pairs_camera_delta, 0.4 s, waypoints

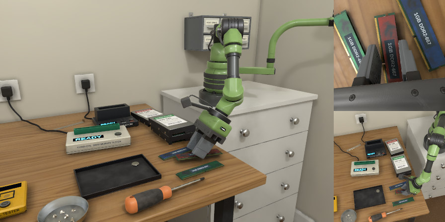R 83 105 685, -54 84 9, -28 -27 92, 29. Camera 332, -1 -96 -29

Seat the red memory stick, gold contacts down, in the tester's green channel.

position x=-35 y=-79 z=-22 rotation rx=+1.2 ry=+0.9 rz=-1.2 grip=-6
